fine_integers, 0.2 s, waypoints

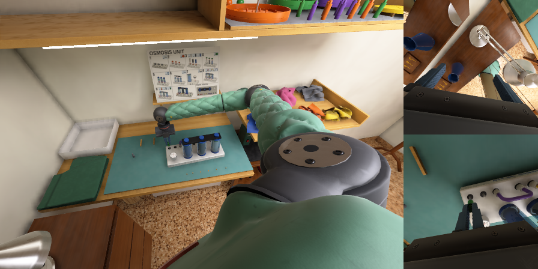R 724 -324 103, -11 5 -99, -49 -87 0, 8. L 471 496 513, 0 0 -100, 0 -100 0, 110. Base. Head -43 46. Camera 120 -52 839, 50 -47 -73, -68 -73 1
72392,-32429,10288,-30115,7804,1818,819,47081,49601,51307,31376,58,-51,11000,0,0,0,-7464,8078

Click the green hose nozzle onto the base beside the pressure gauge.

72347,-32421,8560,-30118,7801,1825,17,47025,49512,51362,31392,45,-24,11000,4,-7,-4,-7300,8025
